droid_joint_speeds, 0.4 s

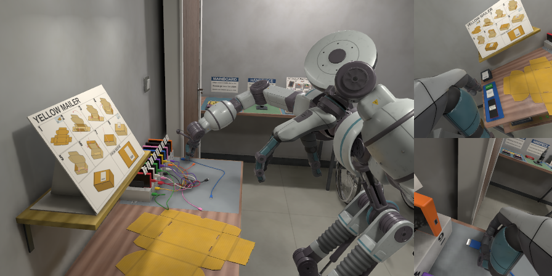R joints 122 74 -121 90 -120 71 -39, 669 -687 0, 27 10 -96, -28 -94 -17, 0, tips 24 50 134, 28 64 136, 9 56 78. L joints 25 82 50 130 92 -102 35, 458 449 479, 0 0 -100, -100 0 0, 119, tips 21 14 152, 30 -130 154, 6 -130 154. Torso joints 421. Base. Camera 730 1137 825, -9 -93 -35, -100 9 2

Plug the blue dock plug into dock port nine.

[-0.01, -0.06, -0.02, -0.01, -0.08, 0.12, 0.04, 1.00, 0.000, -0.009, 0.007, 0.000, 0.006, 0.008, 0.000, 0.000, 0.000, 0.00, 0.00, 0.00, 0.00, 0.00, 0.00, 0.00, 0.00, 0.000, 0.000, 0.000, 0.000, 0.000, 0.000, 0.000, 0.000, 0.000, 0.000, 0.000, 0.000, 0.000]
